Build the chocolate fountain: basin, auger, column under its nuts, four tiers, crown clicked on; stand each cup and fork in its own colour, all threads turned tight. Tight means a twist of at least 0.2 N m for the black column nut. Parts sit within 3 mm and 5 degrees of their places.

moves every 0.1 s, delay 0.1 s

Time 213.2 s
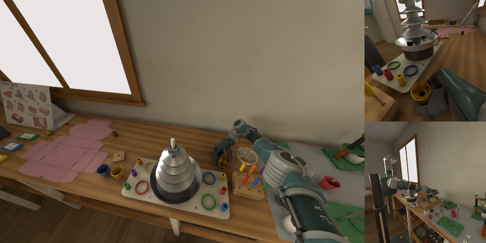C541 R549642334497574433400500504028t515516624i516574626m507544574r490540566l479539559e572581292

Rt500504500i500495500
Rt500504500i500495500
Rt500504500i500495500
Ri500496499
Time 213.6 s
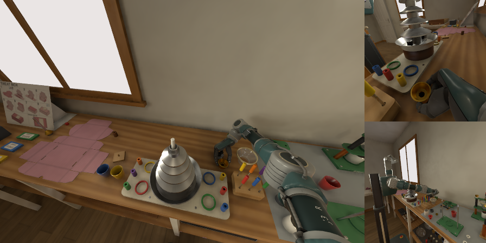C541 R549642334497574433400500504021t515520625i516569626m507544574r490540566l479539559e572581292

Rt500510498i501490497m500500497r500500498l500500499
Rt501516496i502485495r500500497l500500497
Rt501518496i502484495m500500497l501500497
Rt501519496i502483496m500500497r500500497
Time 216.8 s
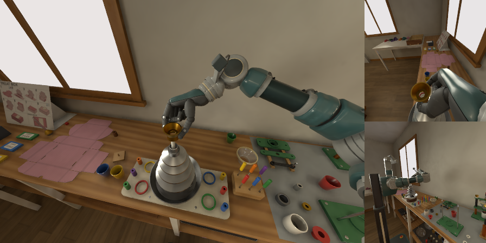C541 R490557311471574440410501544019t515522624i515567625m507545562r490542556l478542551e592542284

R498507501499500501500
R497515502498500502500
R498519502e502510500
R498518500
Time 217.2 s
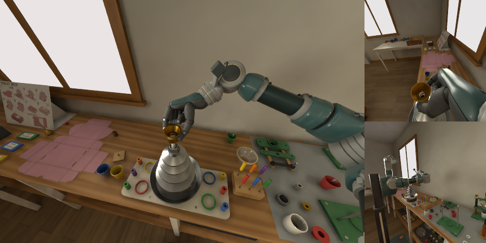C541 R490561311470572438410500544019t515522624i515567625m507545562r490542556l478542551e592544285

R498517499
R499518498
R499517499
R499515499
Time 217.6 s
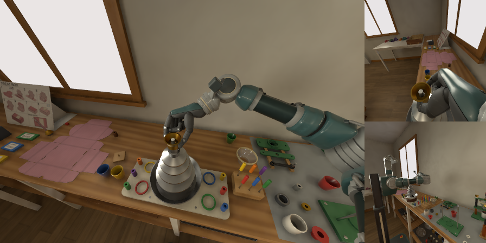C541 R490570311470572438410500544019t515522624i515567625m507545562r490542556l478542551e593549285

R499509499
hold
Rt500518495r500501500
hold
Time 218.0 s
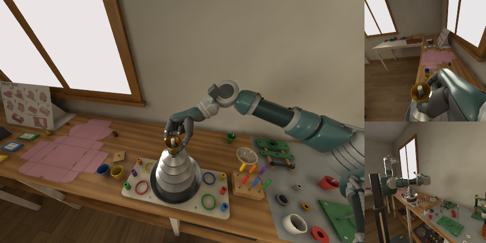C541 R490573311469572438410500544019t515521624i515567625m507545562r490543556l478542551e593551284

Rt500514497i502487497
Rt501505499i501496499r500499500
Rt501499500i500501500
Rt501499500i500501500
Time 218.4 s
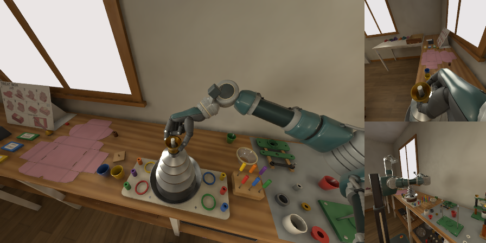C541 R490573311470572438410500544020t515521624i515568625m507545562r490543556l478542551e593551284

Rt500498500i500501500
R498500499t500498500i500502500
Rt500495500i500507500m500500502r500500501l500499501
Rt500490500i500512500m500499506r500499502l501497503
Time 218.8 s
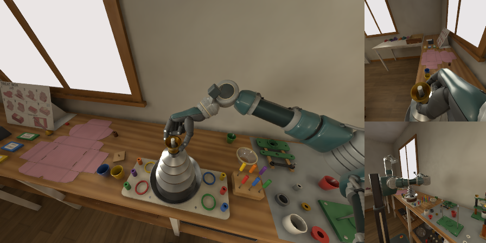C541 R490573311469573438410500544024t515518624i515570625m507545562r490542556l478542551e593551284

Rt500493500m500498507r500499506l500499504
Rm500499507r500499504l501499503
Ri500502500m499500506l501500505
Rr500500502
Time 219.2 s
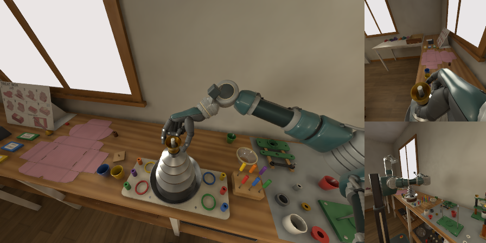C541 R490573311470573438410500544036t515511624i515582625m507543571r490541561l478540555e593551284

Rt500501500l500500504
R499499500m500500501r500500502l500500502
R499497499501500499500r500500502
R499493497507500496500r500500502
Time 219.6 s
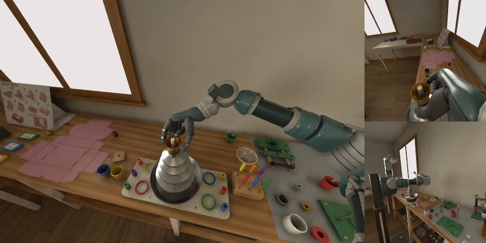C541 R490573311470573438410500544036t515511624i515582626m506543574r490541563l478539559e593551284

R498490495513500493500r500500502
R498486494517500492500e503471494
R498485495517500492500
R498484497515500492500
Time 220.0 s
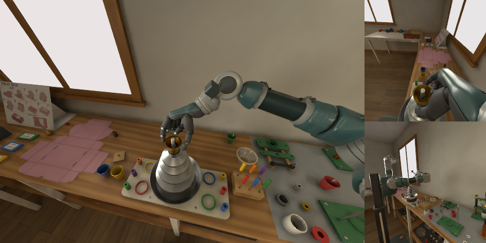C541 R490568310477585453410500545036t515511624i515582626m506543574r490541565l479539559e593543283

R497485498512500494500
R497490498507500496500
hold
hold
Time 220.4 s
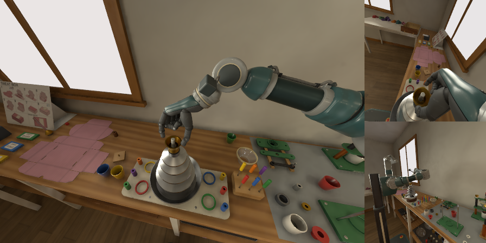C541 R490564310484592466411501545036t515511624i515582626m506543574r490541566l479539559e593533282

hold
hold
R499498499t500503500i500497500
R499497499t500508500i500492500
R499497499t500505500i500495500
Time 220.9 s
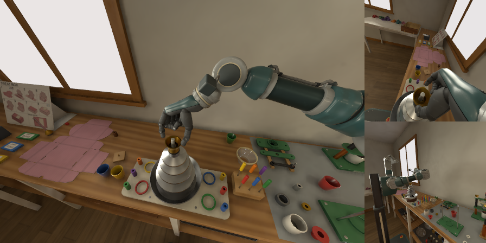C541 R490563310484592465411501545034t515513624i515580626m506543574r490541566l479539559e593533282

R498497499t501522496i502479496m500500498r500500498l500500499
Rt500502500i500496500m500500501r500499501l500500501
Rt500501501i500499501m500500501
R499501499t501511498i501488497m500500499r500500499l501500499
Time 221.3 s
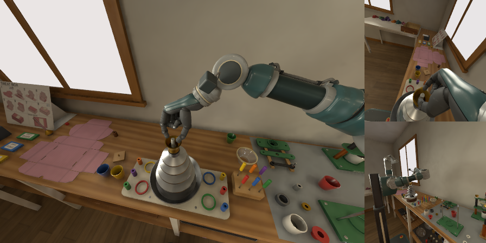C541 R490562310483592465411501545015t516525623i516568625m506543574r490540565l478539559e593533282

R499503499t499499501i499502500m500501500r500501500l501500500
R499504499
R499505500r500500501
R499506499t500497500
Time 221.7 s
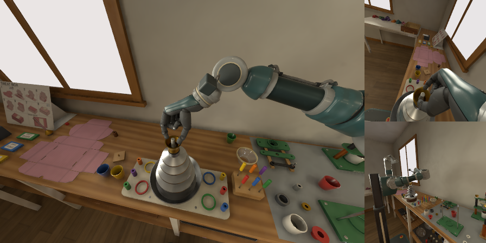C541 R490564310484592465411501545018t515524625i515570625m506544574r490541566l479539559e593534282

R498508499
R498511499
R498515499
R499519498t499500500
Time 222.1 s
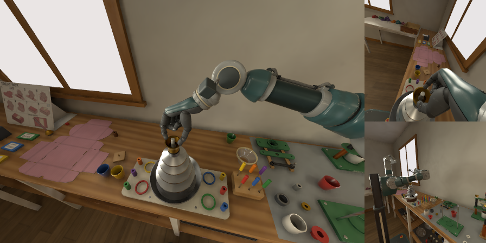C541 R490565311483592466411500545020t516522624i515571625m506544574r490540566l479539560e593535283

R498523498e503507499
R498523497t499504500i500497500
R498524497t499514498i501489498m500499498r500500498l500500498
Rt500525494i502478494m500500497r500500497
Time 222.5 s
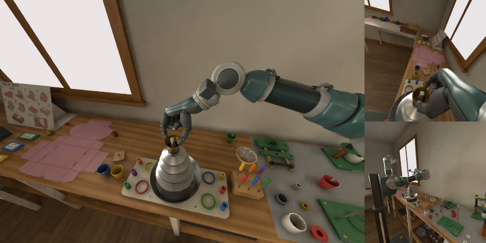C541 R490566312482592466411499545020t519522624i517570624m506544574r490540566l479539559e593535283

Rt501538487i504466487m500500497r500500497l500500497
R498518495t501539485i504465485m500500497r500500497
R499511496t500537486i504468487m500500497r500500497l501500498
R499503496t500531490i504474491m500500497r500500497l501501498
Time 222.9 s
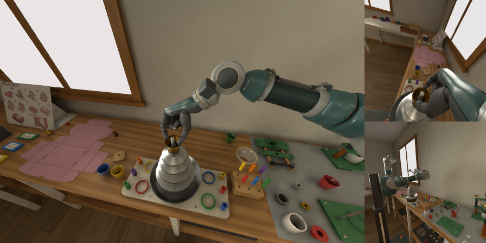C541 R490565312482592466411499545019t519522624i516568624m506544570r490540562l479539556e592535283

R499496496t499524494i503481495m500500497r500500497l501501498
R499495496t499517496i502487497m500500497l500500498
Rt498512497i501491498m500500497r500501497l500500498
Rt499508498i501493499m500500497l500500498
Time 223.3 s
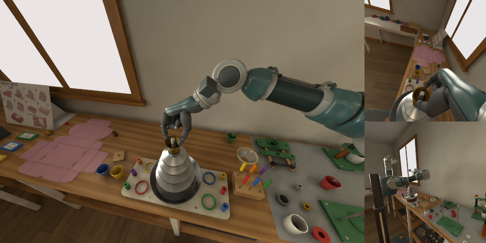C541 R490565310483592465411501545018t517524624i515570625m506544566r490540559l479540554e593534281

Rt499505499i501495499m500501498l500501498
Rt500504499i501496499
R498496500t501500500i500499500m500500502r500500501l500500501
R499496500t501493500i500506500m500499507r500500504l501499504
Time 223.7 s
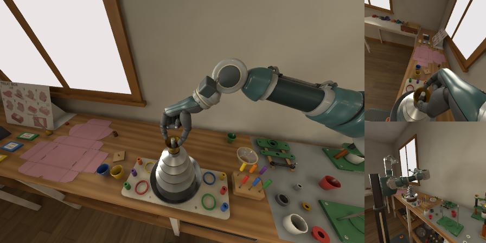C541 R490564310483592465411501545019t514523624i515570625m506545564r490541557l479541552e593534282

Rt501488500i500513500m500499509r500499508l501498507
Ri500512500m500499507l500499506
R499502500t500493500m500500504
R499503499r500500502
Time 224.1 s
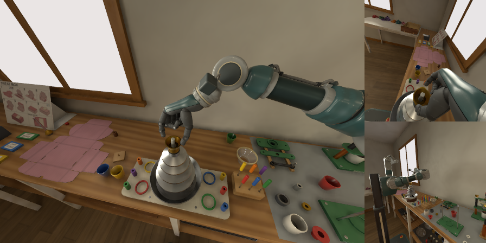C541 R490563310483592465411501545034t515513624i515581625m506543573r491540565l479539559e593533282

R498505499
R498507499
R498509499
R499509499
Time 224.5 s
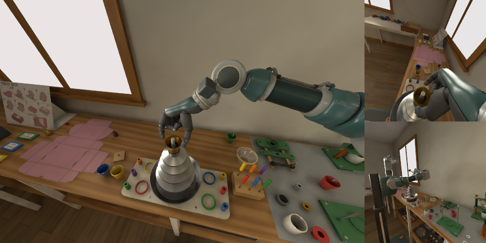C541 R490565310484592465411501545037t515511624i515582625m506543574r491540566l479539559e593534282

R499506499
hold
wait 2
Rt500506500i500495500
hold
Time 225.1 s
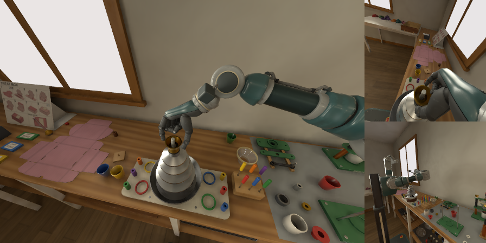C541 R490568310484592465411501545037t515511624i515582625m506543574r491540566l479539559e593536282

Ri500495500
Rt500499500i500495500
hold
Ri500501500
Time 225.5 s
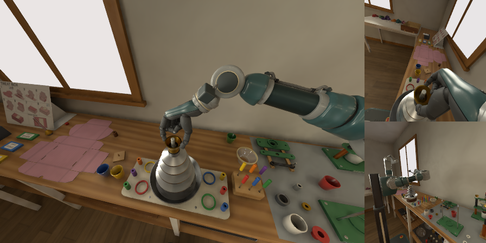C541 R490568310484592465411501545030t515515624i515577625m506543574r491540566l479539559e593536282

Rt500503500i500498500m500500499r499500499l500500499
Rm500500498r499500498
Rm500500497l500500498
Rt500503500i500497500r500501498
hold
R499499499t500503500m500500499l501500499
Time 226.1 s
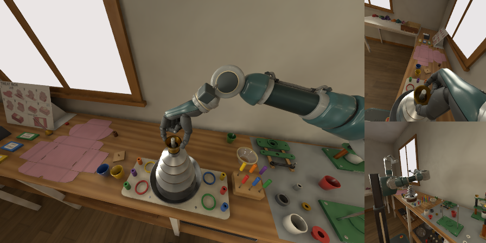C541 R490568310484592465411501545029t515515624i515576625m506543571r490541563l478539557e593536282

R499498499r500500499
Rt500503500
R498498499
hold
R499498499
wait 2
Rt500502500i500498500
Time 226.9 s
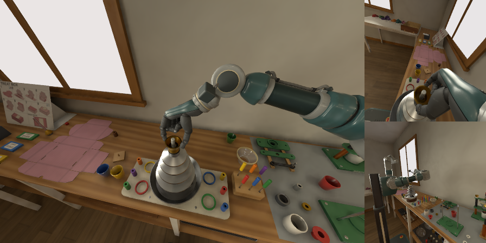C541 R490567310484592465411501545029t514516625i515576626m506543570r490541563l479539557e593535282

Rt500499500i500499500
Ri500501500
Rt500498500i500502500
Rt500498500i500502500
Rt500497500i500502500
Rt500492500i500508500m500500502r500500501l500500501
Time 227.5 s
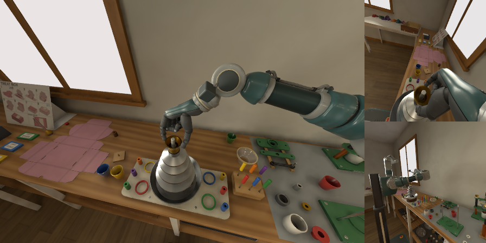C541 R490567310483592465411501545033t514513625i515579626m506543570r490541563l479539557e593535282

Rt501490500i501511500m500500503r500500502l500500502
Rt501493500m500500503
Rr500500502l500500502
R498494499m500500501e500495499
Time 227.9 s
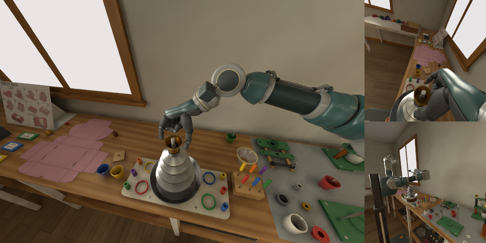C541 R490567310484592465411501545047t515504625i515590626m506543573r490541565l479539559e593535282

R498484499e498490499
R503480503500501500500r500500501
R511484510500504501500
R523497518499509502500
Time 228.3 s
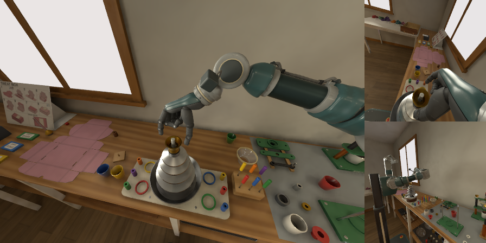C541 R491561311483592465411501546048t515504625i515590626m506543574r490540566l478539559e593533282

R532512525498512502500
R537524529498514502500
R538528530499514502500e520519482
R537529528499514502500e518517482
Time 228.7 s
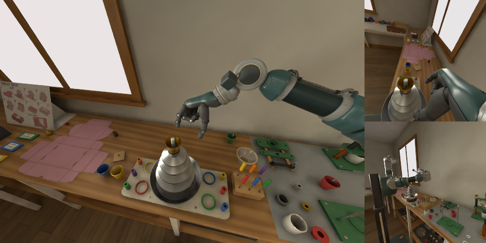C541 R504567322474591467420499560048t515504625i515590626m506543574r490540566l478539559e600537276

R537528527498514502500e515517484
R537529528498514502500e514517484
R538529528499513502500e510516488
R537529528499513502500e508516490
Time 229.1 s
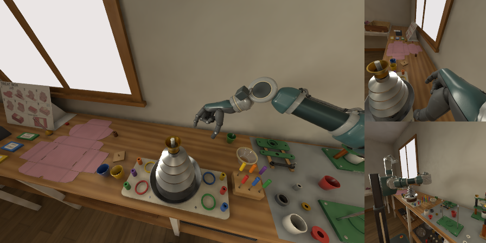C541 R520579334465589471434498575048t515504625i515590626m506543574r490540566l478539559e606544269

R537529527499514502500e507517491
R537530527499514502500e505516493
R537530527499514502500e503516495
R536531527498514503500e501514499
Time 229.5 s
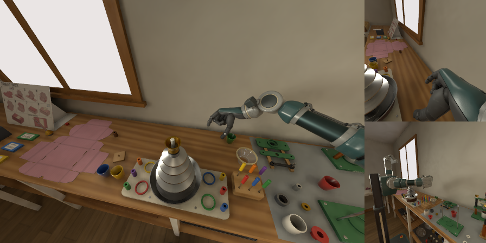C541 R536591346456587476449498586048t515504625i515590626m506543574r490540566l478539559e609551265

R536530527498513502500e499515501
R536530527499513502500e498515502
R536530527499514502500
R536532526499514502500
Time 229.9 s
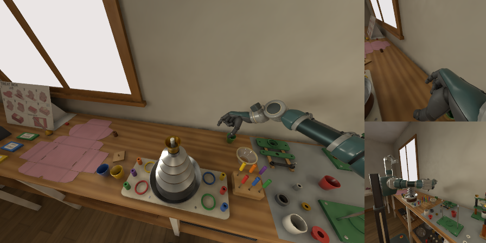C541 R551604358449584483467499594048t515504625i515590626m506543574r490540566l478539559e609557265

R535531526499514502500
R535531526499513502500
R534530526498513502500
R528530521499511501500
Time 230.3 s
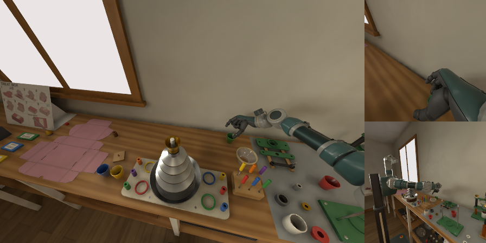C541 R566617370444582491485500599048t515504625i515590626m506543574r490540566l478539559e606564268

R515528512500507501500
R505521504
R500510500
R499501499500500499500
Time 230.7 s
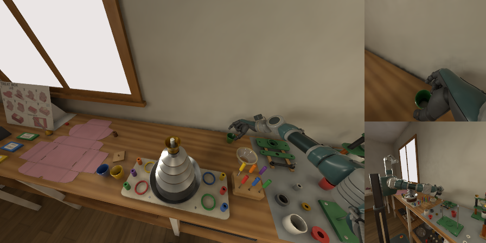C541 R572627374442581496494501600048t515504625i515590626m506543574r490540566l478539559e602571271

hold
hold
hold
R500506499t500501500i500499500
R500513499t500503500i500497500e495506504
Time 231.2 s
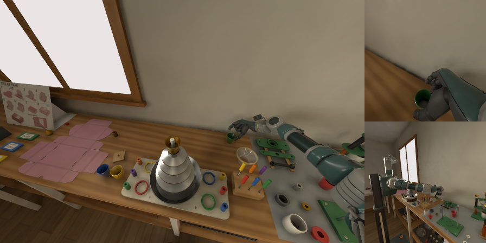C541 R572627374442582495493501600048t515504625i515590626m506543574r490540566l478539559e602571272

R500517499e494507503
R499515500t500503500i500497500
R498512499t500503500i500497500
R498508499t500503500i500497500
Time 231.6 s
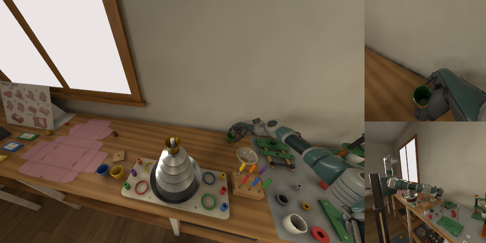C541 R573633375442581495493501600044t515506625i516587626m506543574r490540566l478539559e600574273

Rt500503500i500496500
Rt500503500
Rt500503500i500496500
Rt500503500i500496500
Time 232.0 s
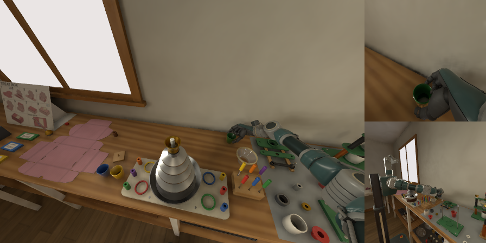C541 R572635375442581495493501600038t515510625i516583626m506543574r490540566l478539559e599575273

Rt500503500i499496500
Rt500503500i499495500
Rt500503500i500495500
Rt500504500i500499500
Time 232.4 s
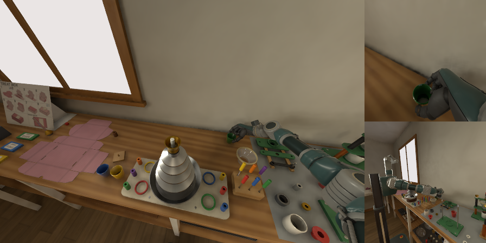C541 R572635375442582495493501600032t515513625i515578626m506543574r490540566l478539559e599575273

Ri500496499
Rt501508499i501491498m500500498r500500498l501500498
R499498499t501511499i502487498m500500497r500500497
R499489498t501511498m500500497l501500497
